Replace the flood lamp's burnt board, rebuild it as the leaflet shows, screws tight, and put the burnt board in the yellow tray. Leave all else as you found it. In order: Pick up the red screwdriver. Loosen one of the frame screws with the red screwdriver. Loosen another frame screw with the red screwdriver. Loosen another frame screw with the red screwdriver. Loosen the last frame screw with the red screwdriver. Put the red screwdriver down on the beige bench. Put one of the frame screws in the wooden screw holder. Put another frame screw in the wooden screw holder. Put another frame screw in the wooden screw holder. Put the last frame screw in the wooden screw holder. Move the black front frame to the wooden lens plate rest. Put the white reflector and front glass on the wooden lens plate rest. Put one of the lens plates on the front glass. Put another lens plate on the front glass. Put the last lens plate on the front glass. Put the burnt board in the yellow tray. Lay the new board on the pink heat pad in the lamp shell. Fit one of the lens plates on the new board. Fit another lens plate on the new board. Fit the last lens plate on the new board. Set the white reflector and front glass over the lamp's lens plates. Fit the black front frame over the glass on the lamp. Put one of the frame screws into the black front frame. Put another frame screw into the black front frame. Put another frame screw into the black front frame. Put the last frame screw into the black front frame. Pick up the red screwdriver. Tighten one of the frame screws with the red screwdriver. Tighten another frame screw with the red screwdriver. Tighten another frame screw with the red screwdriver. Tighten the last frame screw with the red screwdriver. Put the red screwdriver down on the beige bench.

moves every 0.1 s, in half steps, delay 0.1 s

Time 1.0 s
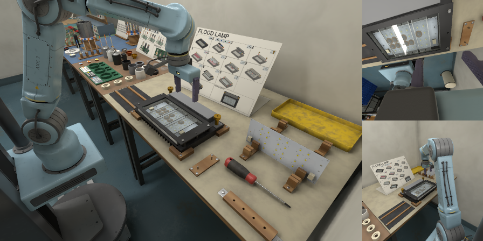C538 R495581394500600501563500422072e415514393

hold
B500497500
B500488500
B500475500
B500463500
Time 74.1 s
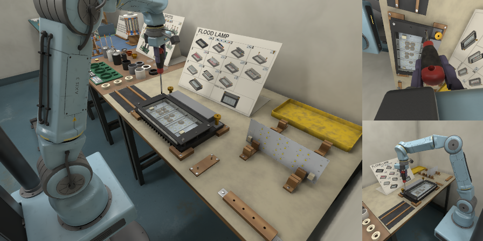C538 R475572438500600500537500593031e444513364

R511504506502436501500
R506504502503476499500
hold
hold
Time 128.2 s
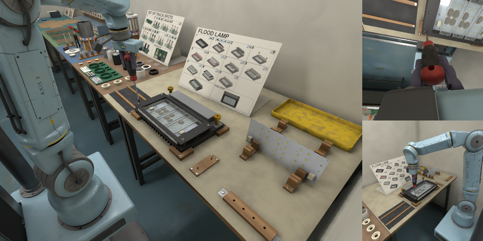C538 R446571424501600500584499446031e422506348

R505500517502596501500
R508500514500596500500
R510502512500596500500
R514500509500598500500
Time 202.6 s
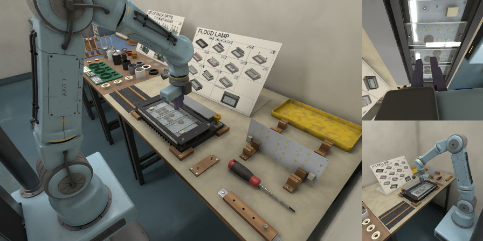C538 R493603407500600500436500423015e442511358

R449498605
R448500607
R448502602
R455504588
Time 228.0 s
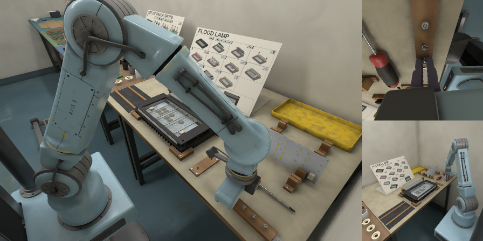C538 R530620322500600500436500423008e468519337

R500500500500500500507
hold
hold
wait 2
R499492502
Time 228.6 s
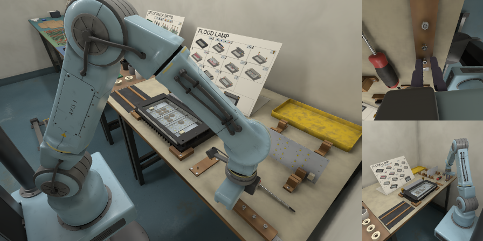C538 R530620322500600500436500423015e468519337

R497484508
R487476523500502500500
R473474539500504500511
R455472560500504500500
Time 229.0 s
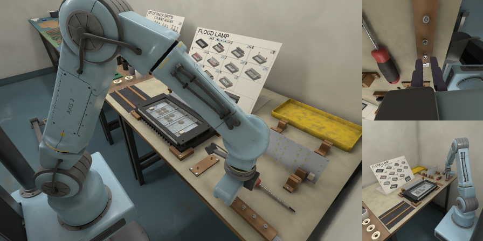C538 R529617324500600500436500423015e465518338

R441472579500506500500
R436472587500506500500
R433476590500508500500
R433480590500508500500
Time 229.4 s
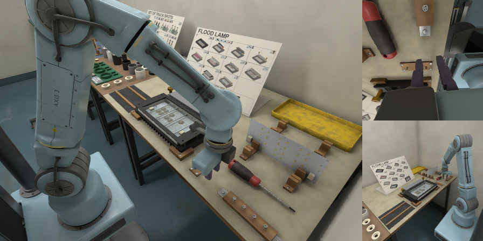C538 R517611340501600500433500426026e451512343

R431480594502506501500
R433482590501506503500
R433486590499508502500
R432488592500508500500
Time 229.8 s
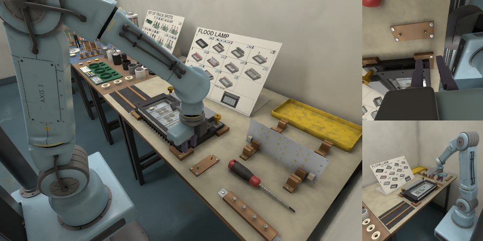C538 R502607360500600500429500430026e438508344

R433488590502508501500
R432490592502508501500
R432494592500506500500
R437500584500506500500
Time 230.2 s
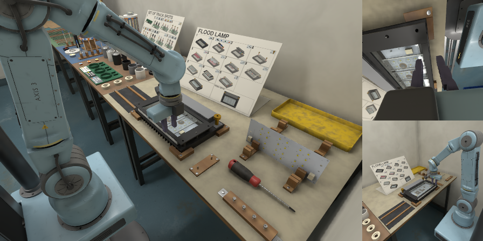C538 R487604380501600500424500435026e430507345

R448504572502506501500
R464510551
R479512528
R491508512
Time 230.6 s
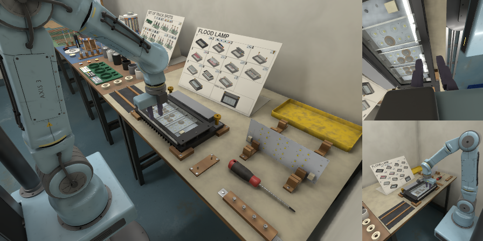C538 R475605395501600500422501438026e428507348

hold
hold
R501510498
R500518500
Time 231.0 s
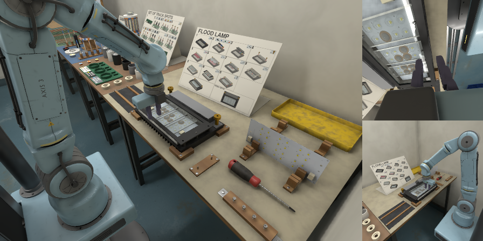C538 R474606397500600500422501437026e429507349

R498526499
R498528499
R497520497
R497510497
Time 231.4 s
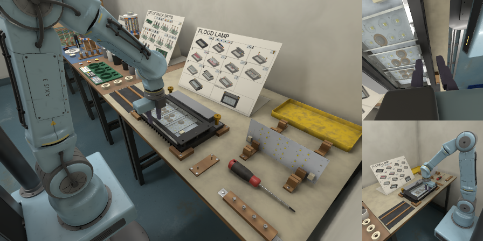C538 R474611396500600500422501437026e431508351

hold
R498502499
R498502499499500502474
hold
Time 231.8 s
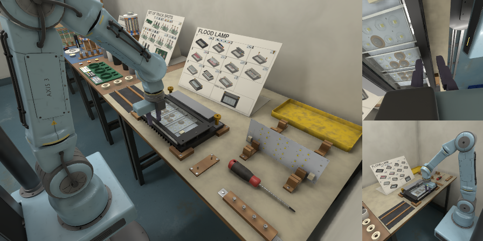C538 R473612396500600501422501437026e431508351

hold
hold
hold
hold
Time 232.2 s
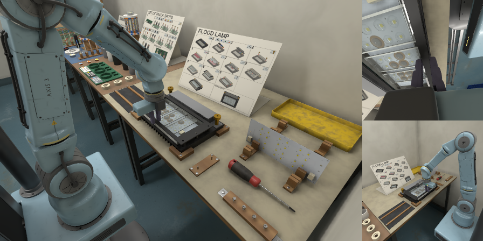C538 R473612396500600500422500437013e431508352

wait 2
R500494500
R500486500
R500478500
R501472503
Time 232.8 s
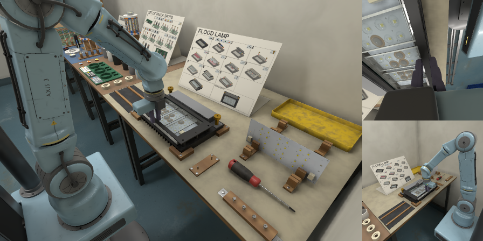C538 R473611396499600500422500437013e431508351

R498462512501492498500
R493456525501482498500
R485458546500466500500
R480464565501452503500
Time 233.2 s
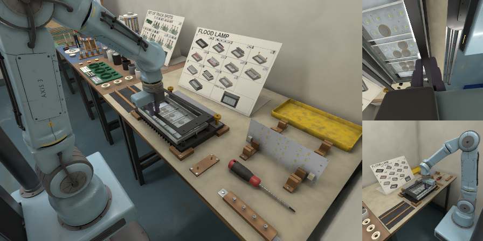C538 R472603399500600500426500432013e428507348

R476472576501446503500
R476482576501444503500
R477490575501444503500
R476494576501444503500
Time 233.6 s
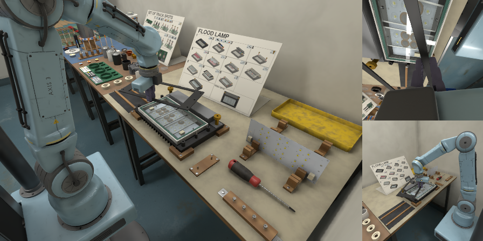C538 R467597414498600500459499409013e430508354

R474498576501444503500
R474504576501446503500
R477510575502446501500
R476518576502444501500e534524553
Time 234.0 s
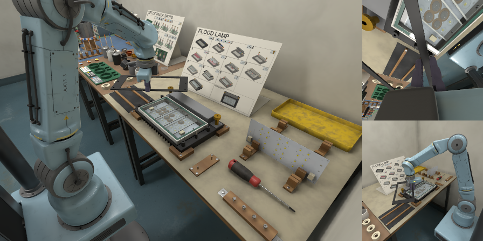C538 R462597431496600498501498400013e435511364

R476526576501444503500e536530558
R478538573501444503500
R477554568501450503500
R481568557501458503500
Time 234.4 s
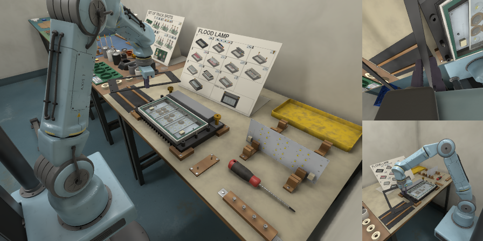C538 R457603447496600497543499410013e442518377

R489574536501472503500
R494570517502488501500
R498550506
R499528502
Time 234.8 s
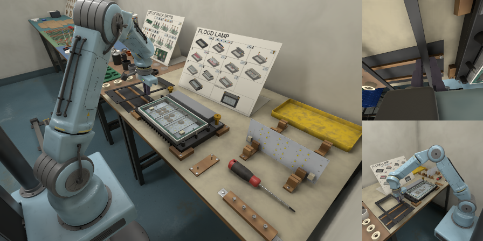C538 R454618456495600496562500422013e447526389

R501510498500500500500
R501504498498500499513
R501502498
hold
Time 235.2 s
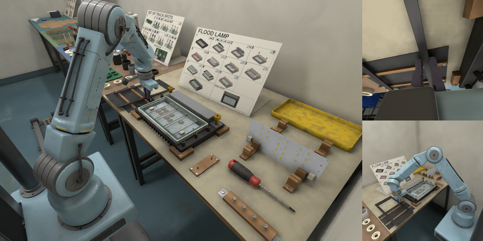C538 R454622456495600496562500422014e448527390

R501500498500500500500
hold
hold
R499494502
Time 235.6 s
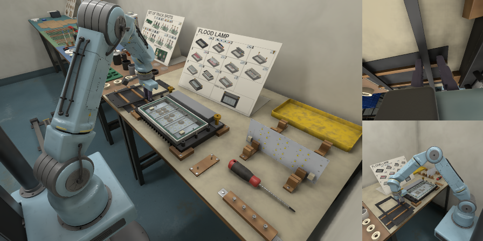C538 R454622456495600496562500422027e448527390

R496486505
R497472503500498500500
R499464497497492501500
R503464486491476501500
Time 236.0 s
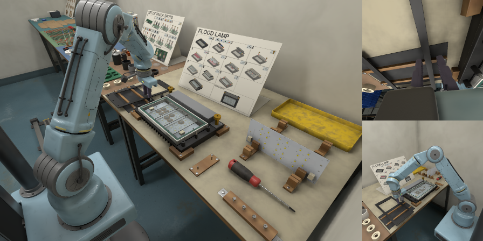C538 R453617456495600496563500423027e447526390

R505472476487460501514
R505474470482448504500
R506476466480440503500
R508480467478438502500
